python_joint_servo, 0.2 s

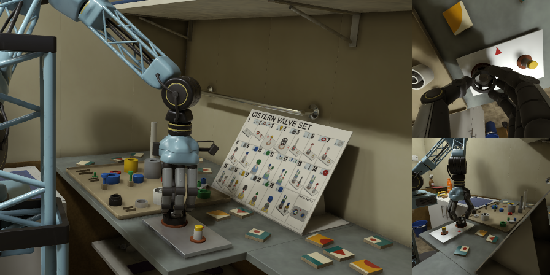R joints 18 43 -73 129 57 52 64, 177 -467 68, 0 0 -100, -97 22 0, 50, tips 0 -32 175, 30 22 175, 0 41 179, -30 28 176. Torso joints 500. Base. Camera -818 -86 447, 89 -41 -19, -40 -91 6
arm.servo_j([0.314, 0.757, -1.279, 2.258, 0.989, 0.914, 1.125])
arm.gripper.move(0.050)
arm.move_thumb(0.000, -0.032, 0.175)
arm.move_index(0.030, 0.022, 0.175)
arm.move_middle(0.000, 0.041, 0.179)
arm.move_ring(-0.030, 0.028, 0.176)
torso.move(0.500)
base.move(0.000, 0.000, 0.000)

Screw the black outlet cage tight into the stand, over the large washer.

arm.servo_j([0.310, 0.761, -1.281, 2.260, 0.988, 0.917, 1.137])
arm.move_thumb(0.000, -0.033, 0.175)
arm.move_index(0.030, 0.023, 0.175)
arm.move_middle(0.000, 0.042, 0.179)
